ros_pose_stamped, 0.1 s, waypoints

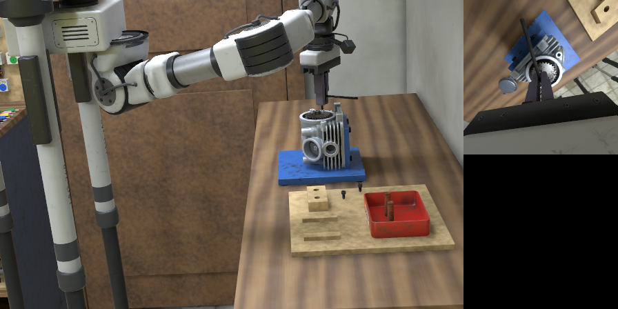R 661 189 175, 0 0 -100, -50 -86 0, 4. Base. Camera 628 -1573 657, -10 94 -32, 99 8 -8
pose: {position: {x: 0.6610, y: 0.1894, z: 0.1753}, orientation: {x: 0.965, y: -0.261, z: -0.001, w: 0.002}}
gripper: {position: 0.0042}
base: {forward: 0.0000, left: 0.0000, turn_left: 0.000}

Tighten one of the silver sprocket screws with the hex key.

pose: {position: {x: 0.6610, y: 0.1894, z: 0.1743}, orientation: {x: 0.995, y: 0.101, z: -0.001, w: 0.001}}
gripper: {position: 0.0003}
base: {forward: -0.0005, left: -0.0002, turn_left: 0.000}
